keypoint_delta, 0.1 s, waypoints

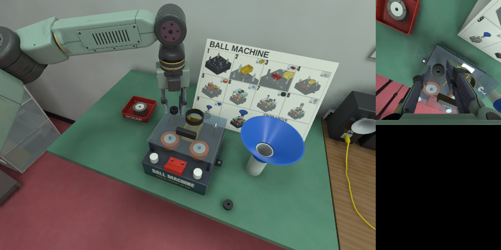R -31 410 438, 0 100 0, 99 0 15, 36. Base. Camera 556, 2 75 67, 100 -3 0

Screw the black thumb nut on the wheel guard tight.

R500500499524499479475499523 B500499500
